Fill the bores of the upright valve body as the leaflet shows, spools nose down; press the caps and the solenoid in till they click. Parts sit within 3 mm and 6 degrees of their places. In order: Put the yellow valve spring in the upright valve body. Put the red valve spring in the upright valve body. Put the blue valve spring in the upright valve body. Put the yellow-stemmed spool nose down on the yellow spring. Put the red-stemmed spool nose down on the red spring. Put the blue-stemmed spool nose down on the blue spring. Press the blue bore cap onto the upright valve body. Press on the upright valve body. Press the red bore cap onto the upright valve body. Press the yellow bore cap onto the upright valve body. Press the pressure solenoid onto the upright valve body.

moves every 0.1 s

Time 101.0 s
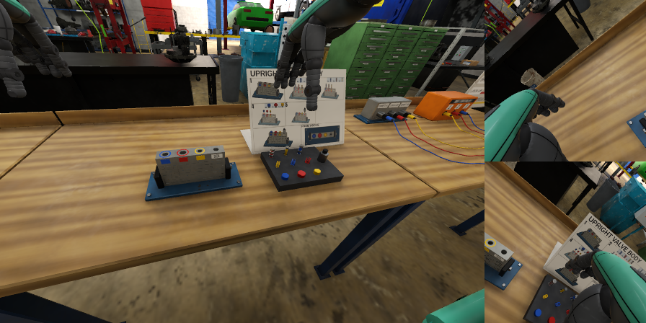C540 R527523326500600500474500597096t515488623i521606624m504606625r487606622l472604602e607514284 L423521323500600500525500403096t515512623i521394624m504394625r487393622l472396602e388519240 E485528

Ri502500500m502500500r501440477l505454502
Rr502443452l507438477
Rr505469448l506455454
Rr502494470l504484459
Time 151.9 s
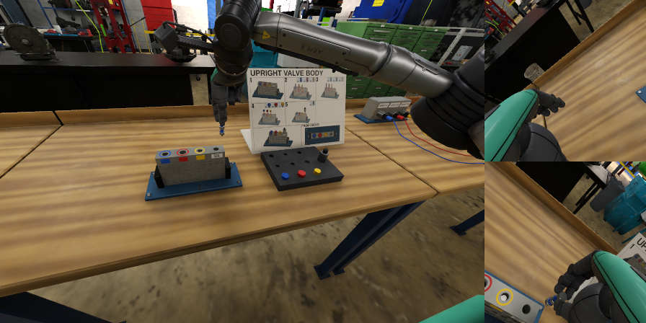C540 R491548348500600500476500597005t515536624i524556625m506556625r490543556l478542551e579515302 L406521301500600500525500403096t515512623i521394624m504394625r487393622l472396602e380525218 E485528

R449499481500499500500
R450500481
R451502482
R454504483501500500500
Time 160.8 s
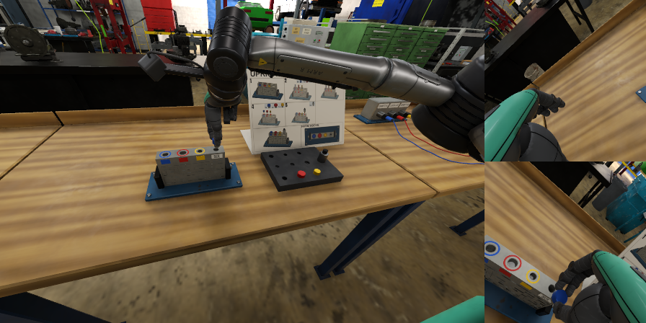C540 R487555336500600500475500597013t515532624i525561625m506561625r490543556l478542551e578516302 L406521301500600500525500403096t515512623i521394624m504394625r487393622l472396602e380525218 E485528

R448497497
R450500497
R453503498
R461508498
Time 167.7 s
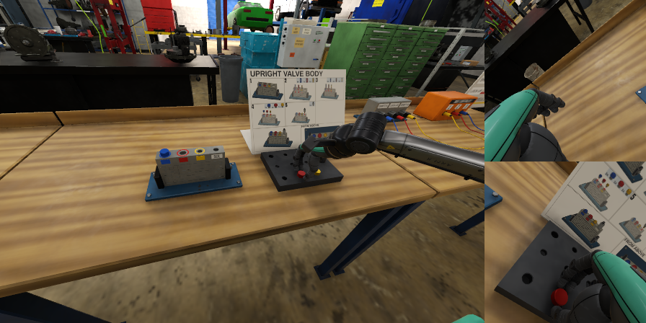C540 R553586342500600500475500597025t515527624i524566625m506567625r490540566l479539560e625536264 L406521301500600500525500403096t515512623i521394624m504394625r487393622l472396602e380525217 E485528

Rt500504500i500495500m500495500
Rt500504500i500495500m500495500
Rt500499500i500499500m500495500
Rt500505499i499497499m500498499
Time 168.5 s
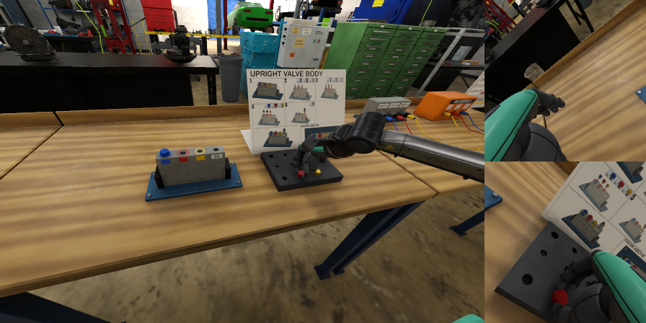C540 R553586342500600500475500597016t515531624i524562626m506563625r490540563l479539557e625536264 L406521301500600500525500403096t515512623i521394624m504394625r487393622l472396602e380525218 E485528

R500496500m500492497l501501498
R500489500i498491497r500500497l500500498
R497479500t502515496l500500498
R492469499r499500497l500500498
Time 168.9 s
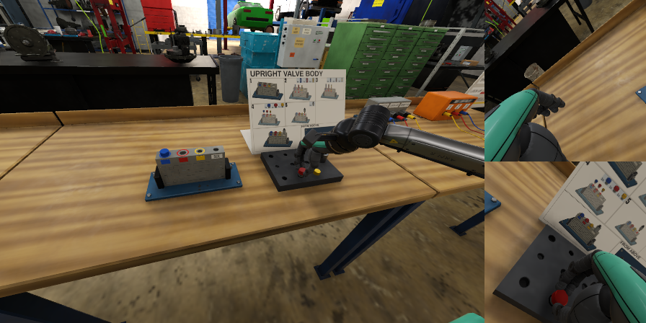C540 R553583342500600500475500597016t515530624i524561626m506562625r491540560l479540555e625535264 L406521301500600500525500403096t515512623i521394624m504394625r487393622l472396602e379525217 E485528

R481463498t502516495l500501498
R469462498t502517495r500501498l500501498e486487527
R459466498m499492497r500501498l500501498e480483533
R453472498
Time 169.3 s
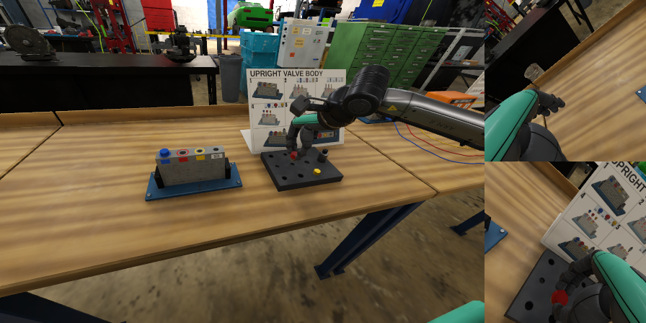C540 R543567342500600500475500597016t515530624i524561625m506562625r490541558l479541552e620530274 L406521301500600500525500403096t515512623i521394624m504394625r487393622l472396602e379525218 E485528

R450478497t502518494i499491497r500501499l500501499
R449482496t502519494i499490497m500491496r500502499
R448485496
R447487497e460482530
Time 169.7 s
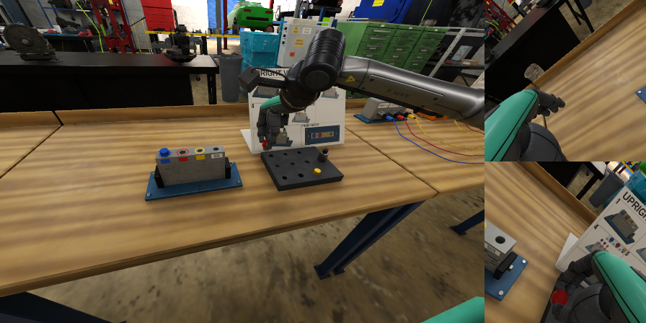C540 R519558340500600500475500597016t515531624i524561625m506562625r490543556l478542551e605523289 L406521300500600500525500403096t515512623i521394624m504394625r487393622l472396602e380525218 E485528

R446490497
R446492496
R447495496
R447496497501500500500
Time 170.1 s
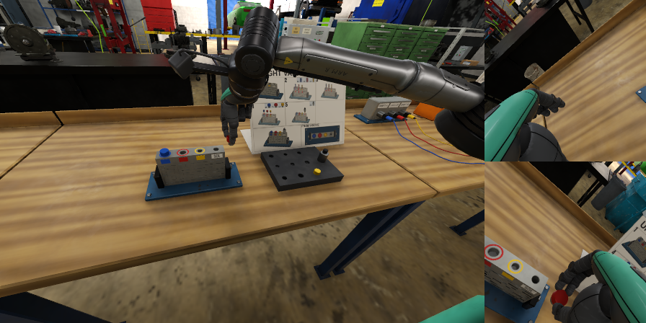C540 R495554338500600499475501597016t515531624i525561625m506562625r490543556l478542551e586517300 L406521301500600500525500403096t515512623i521394624m504394625r487393622l472396602e380525218 E485528

R447499497
R448502496
R455505496
R464509498
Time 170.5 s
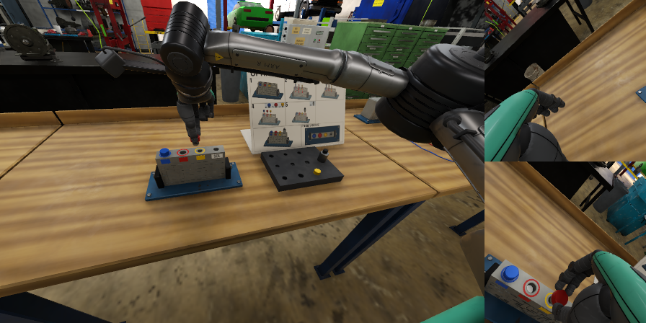C540 R474555337501600500475501597016t515531624i525561625m506562625r490543556l478542551e565515304 L406521301500600500525500403096t515512623i521394624m504394625r487393622l472396602e380525218 E485528

R475512499
R487513499
R496510500
R500504500
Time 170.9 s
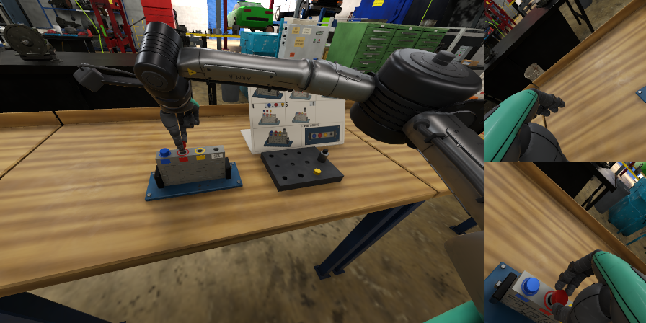C540 R466560336500600500475500597016t515531624i525561625m506562625r490543556l478542551e558517305 L406521301500600500525500403096t515512623i521394624m504394625r487393622l472396602e380525218 E485528

hold
hold
hold
R500501501t503519493i497490496
R500503501
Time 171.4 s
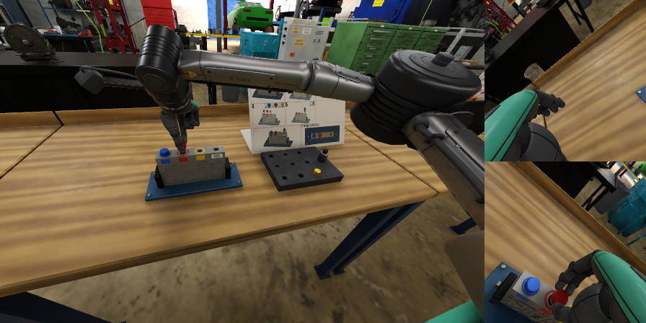C540 R466561337500600500475500597016t515531624i524561625m506562625r490543556l478542551e558517305 L406521301500600500525500403096t515512623i521394624m504394625r487393622l472396602e380525218 E485528

R500504500
R500505500
R500506500
R500507500
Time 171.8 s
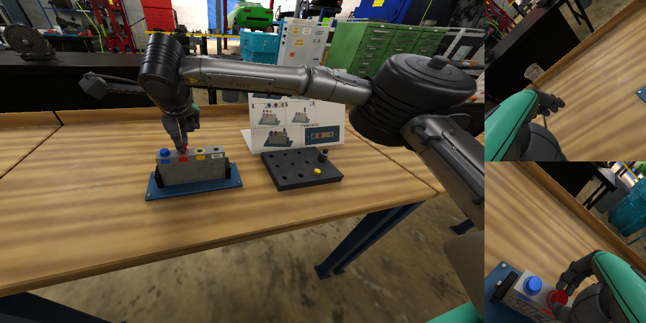C540 R466563337500600500475500597016t516531624i523562625m506562625r490543556l478542551e558518306 L406521301500600500525500403096t515512623i521394624m504394625r487393622l472396602e380525218 E485528

R500508500
R501508500
R501508500
R500510500
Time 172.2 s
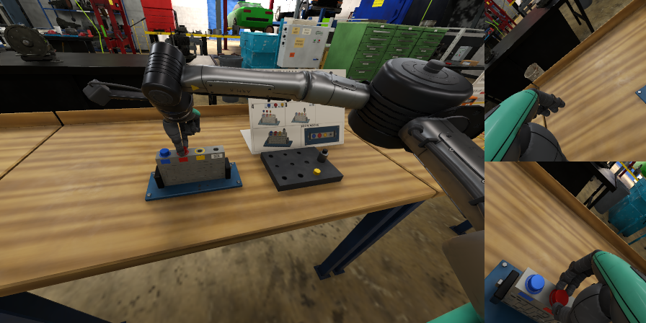C540 R466565337499600500475499597015t516531624i523561625m506561624r490543556l478542551e559519306 L406521301500600500525500403096t515512623i521394624m504394625r487393622l472396602e379525218 E485528

hold
R500508500
R500504500
R500499500
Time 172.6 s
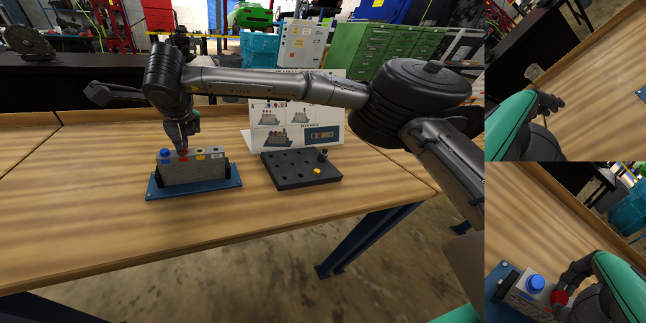C540 R466565337499600500475500597016t516530624i523561625m506561624r490543556l478542551e558519306 L406521301500600500525500403096t515512623i521394624m504394625r487393622l472396602e379525218 E485528

R500497500
R500495500
hold
Rt501520494i499490497
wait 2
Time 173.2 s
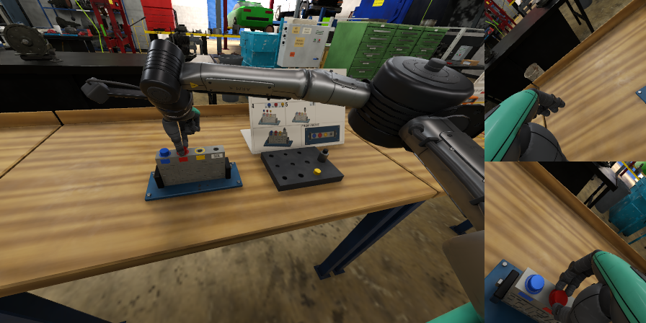C540 R466564337500600500475500597016t516530624i524561625m506561625r490543556l478542551e558519306 L406521301500600500525500403096t515512623i521394624m504394625r487393622l472396602e380525217 E485528

R500496500t501515496i499493498m500494498
R500495500t500505499i499498499m500498499
Rt500499500i500501500m500501500
Ri500502500
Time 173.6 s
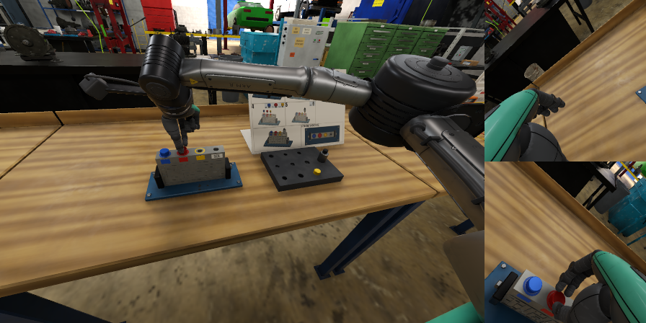C540 R466563337500600500475500597015t516531624i524561625m506561625r490543556l478542551e558518306 L406521301500600500525500403096t515512623i521394624m504394625r487393622l472396602e380525218 E485528

Rt500496500i500504500m500503500
R501500499t500493500i500508500m500507500r500499504l501498502
R502493499t500495500m500507500l500499503
R506484500r500497504l500498506
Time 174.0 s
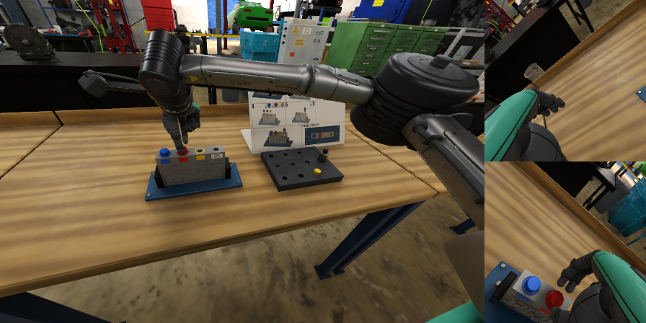C540 R467562337500600500475500597027t516525624i524568625m506567625r490542559l478540553e559518305 L406521301500600500525500403096t515512623i521394624m504394625r487393622l472396602e380525217 E485528

R522484501r500499505
R538488502r500499505l500500503e536493495
R549492504t499500500r500500504l501500502e545498493
R553495504e550503490
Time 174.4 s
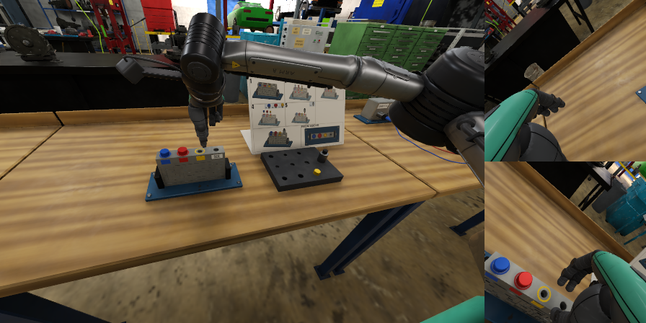C540 R483556338500600500475499597030t515524624i524569625m506569625r490540565l479540558e572515304 L406521301500600500525500403096t515512623i521394624m504394625r487393622l472396602e380524217 E485528

R554500504
R554500505r500500501l500500501
R554502505
R554504504
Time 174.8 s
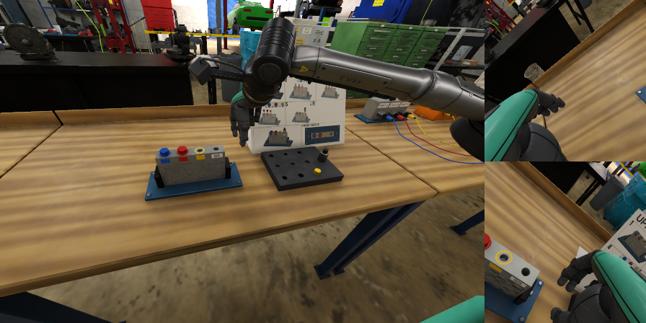C540 R507557340500600501475499597030t515524624i524569625m506569625r490540566l479539559e594519296 L406521300500600500525500403096t515512623i521394624m504394625r487393622l472396602e380525218 E485528

R554505504
R554506504
R553508504499501500500
R553510504
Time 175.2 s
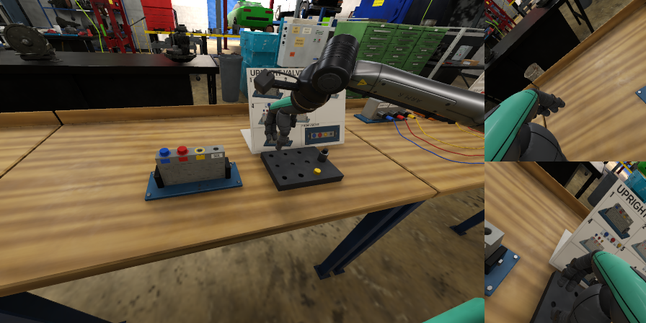C540 R530560342499600500476500597030t515524624i524569625m506569625r490540566l479539559e611526284 L406521300500600500525500403096t515512623i521394624m504394625r487393622l472396602e380525218 E485528

R553512504
R552514504
R551517504
R549520504
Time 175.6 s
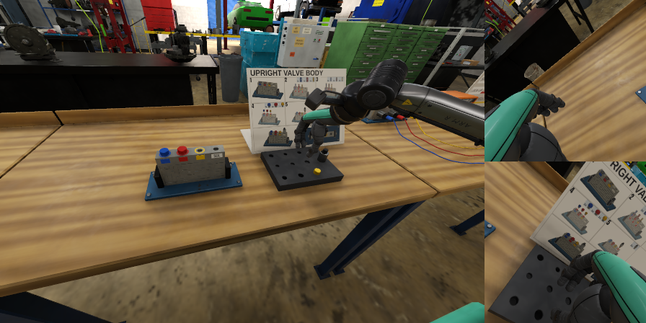C540 R552566344500600500476500597030t515524624i524569625m506569625r490540566l479539559e623532269 L406521300500600500525500403096t515512623i521394624m504394625r487393622l472396602e380525218 E485528

R545525503
R538530503
R525532502
R512531501
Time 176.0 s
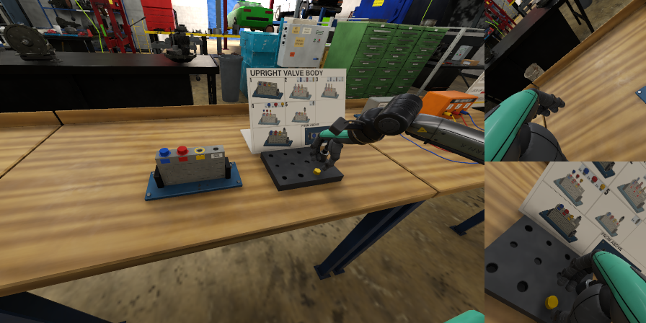C540 R566579345500600500476500597030t515524624i524569625m506569625r490540566l479539559e628535258 L406521300500600500525500403096t515512623i521394624m504394625r487393622l472396602e379525218 E485528

R504524500
R501517500
R500508500
hold
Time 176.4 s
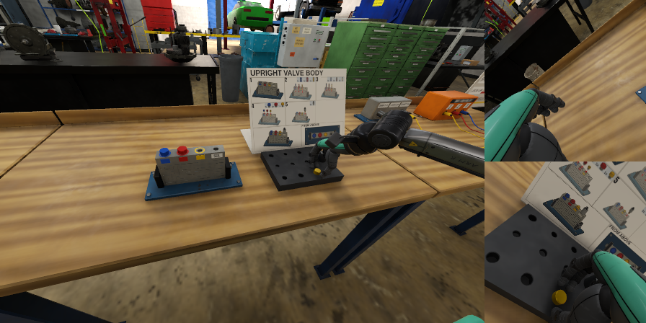C540 R567585346500600500476500597030t515524624i524569625m506569625r490540566l479539559e628536257 L406521300500600500525500403096t515512623i521394624m504394625r487393622l472396602e380525218 E485528

hold
Rt500502500i500498500m500498500
Rt500504500i500496500m500496500
R499500500t500504500
Rt500504500i500496500m500496500
Rt500504500i500496500m501496500
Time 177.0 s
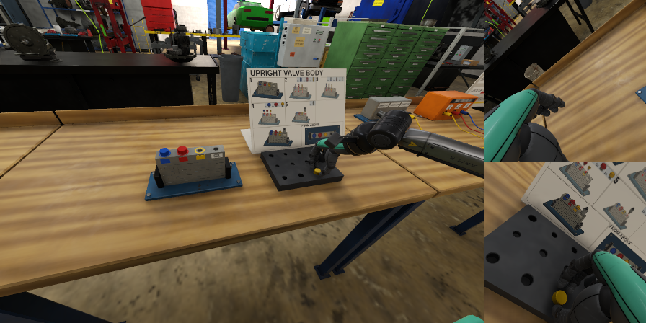C540 R566585346500600500476500597021t515529624i524565625m506565625r490540566l479539559e628536257 L406521300500600500525500403096t515512623i521394624m504394625r487393622l472396602e380525218 E485528

Ri500496500m501496500
Rt500503500i500496500m500496500
Rt500504500i500496500m500496500
Rt500499500i500495500m500501500
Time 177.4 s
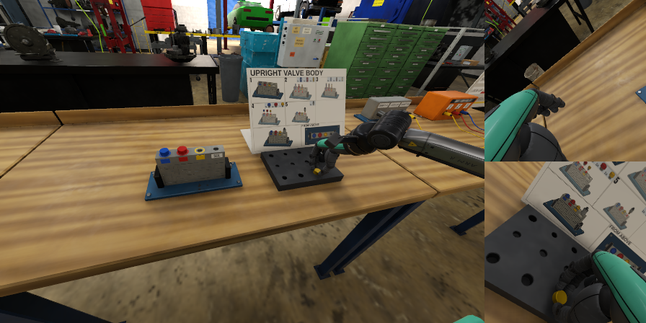C540 R566585346500600500476500597015t515531625i524561625m506561625r490540566l479539559e628536257 L406521300500600500525500403096t515512623i521394624m504394625r487393622l472396602e380525218 E485528

Rt500504499i499499499m500498499
Rt501512496i499496498m499495497r500500498l500500498
Rt502516495i499495498m499493497r500500497l501500497
Rt502513496m500494498
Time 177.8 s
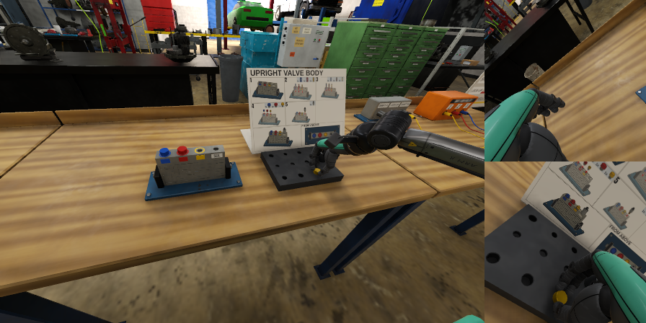C540 R566585346500600500476500597012t515533624i524560625m506560625r490540564l479539558e628536257 L406521300500600500525500403096t515512623i521394624m504394625r487393622l472396602e380525218 E485528

Ri499494498r500500497l501501498
R500498500i498493498r500500497l500500498
R500492500t501513496m499493497l500500498
R499484500r500500497l500500498
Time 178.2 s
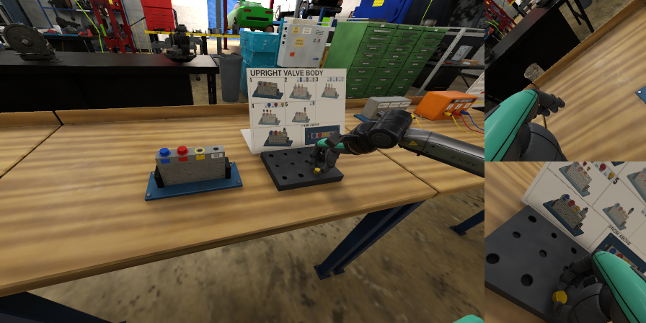C540 R566585346500600500476500597012t515533624i524560625m507560625r491540561l479540555e628536257 L406521300500600500525500403096t515512623i521394624m504394625r487393622l472396602e380525218 E485528

R494473499l500501498
R486464498t501514495r500501497l500501498
R473462498t501515495i499492497l500501498
R462464498r499501498l500501498e488489530
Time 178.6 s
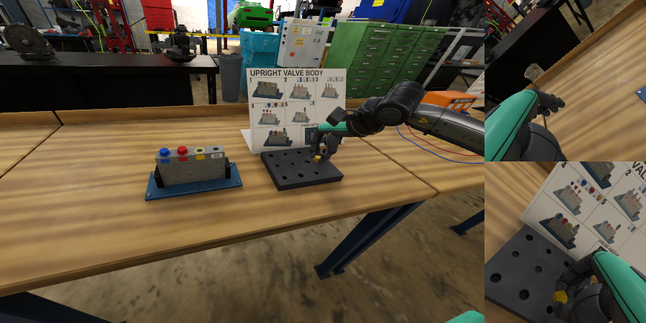C540 R560571345500600500476500597012t515533624i523560625m506560625r491541558l479541552e626534262 L406521300500600500525500403096t515512623i521394624m504394625r487393622l472396602e379525218 E485528

R454470498t501516495m500492497r499501499e484485535
R450475497t501518494i499491497e480483536
R448481496r500502499
R447484497m500491496
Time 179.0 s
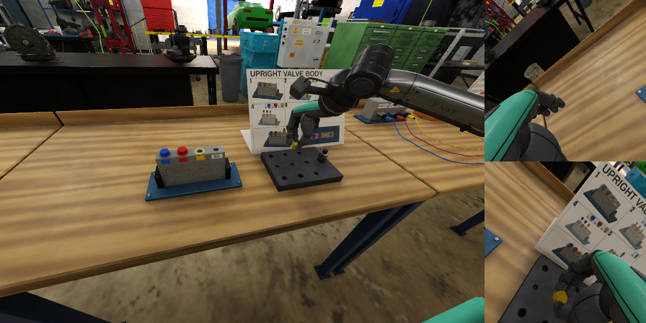C540 R539560344500600500476500597011t515533624i524560625m506560625r490542556l478542551e618528277 L406521301500600500525500403096t515512623i521394624m504394625r487393622l472396602e380525218 E485528

R446486497t502517494
R446488496500499500500
R445491496e463483530
R445493496
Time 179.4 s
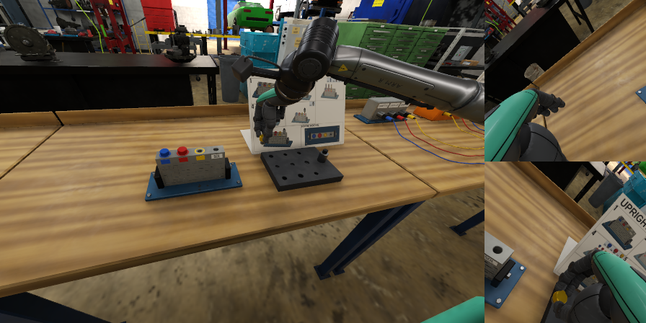C540 R519555342500600500476500597011t515533624i524560625m506560625r490543556l478542551e602521291 L406521301500600500525500403096t515512623i521394624m504394625r487393622l472396602e380525218 E485528

R445495496
R445498496
R447501496
R450503496
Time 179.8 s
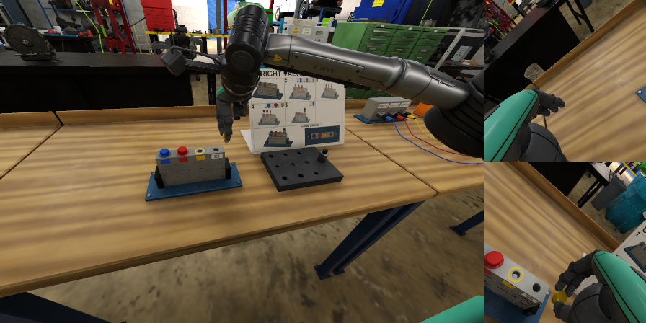C540 R495554341500600499475501597011t515533624i524560625m506560625r490543556l478542551e582517301 L406521301500600500525500403096t515512623i521394624m504394625r487393622l472396602e380525218 E485528

R457507497
R467510498
R481512499
R492512499
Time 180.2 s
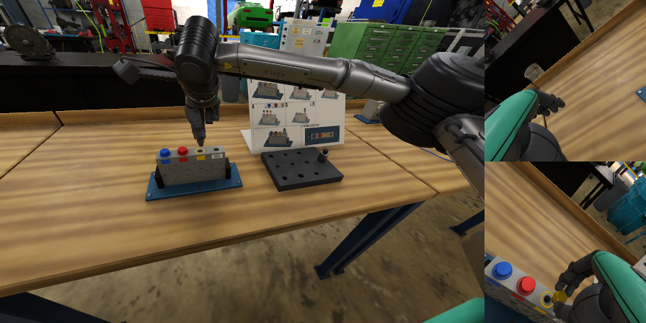C540 R478558339500600499475501597011t515533624i524560625m506560625r490543556l478542551e569517305 L406521301500600500525500403096t515512623i521394624m504394625r487393622l472396602e380525218 E485528

R498508500
hold
R500499500501500500500
R500499499
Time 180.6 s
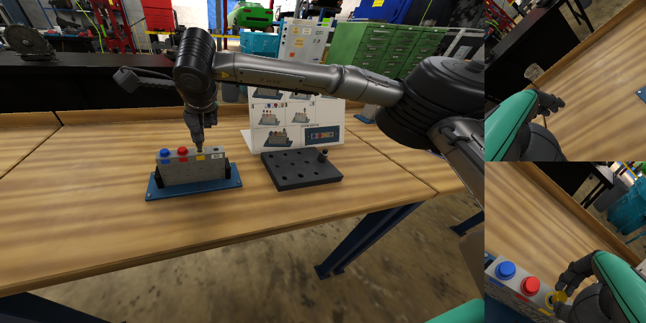C540 R477561339500600500475500597011t515533624i524560625m506560625r490543556l478542551e569518305 L406521301500600500525500403096t515512623i521394624m504394625r487393622l472396602e380525218 E485528

hold
hold
R500501500
R500503500
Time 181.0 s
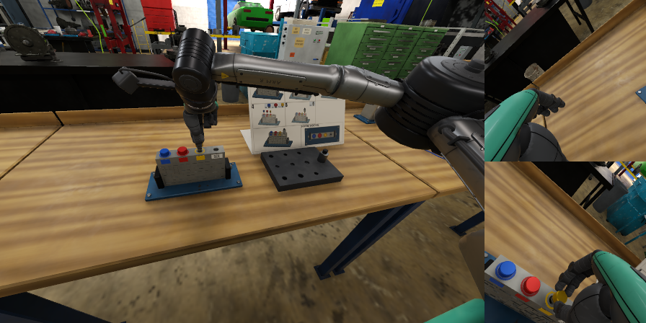C540 R477561339500600500475500597011t515533624i524560625m506560625r490543556l478542551e569518305 L406521301500600500525500403096t515512623i521394624m504394625r487393622l472396602e380525217 E485528

R500505500
R500505500
R500506499
R500507499
